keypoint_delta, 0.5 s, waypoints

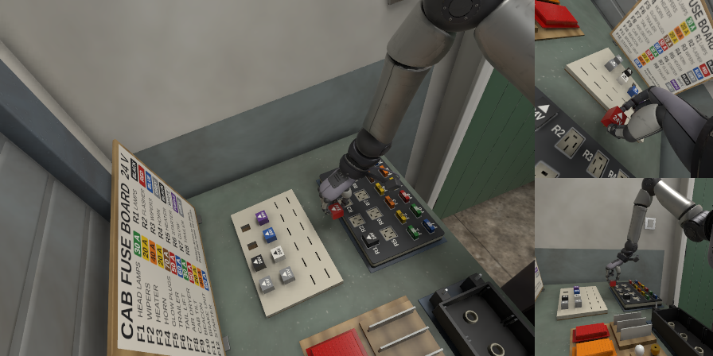R 45 637 398, 0 100 0, -94 -1 -33, 14, tips 13 20 105, 13 56 105, 6 37 55, -8 35 49. Base. Camera 737, -15 77 63, 98 19 0

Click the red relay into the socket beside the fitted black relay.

R553526498489500495515500505t500507498i501493498m500500500r500500500 B500500500
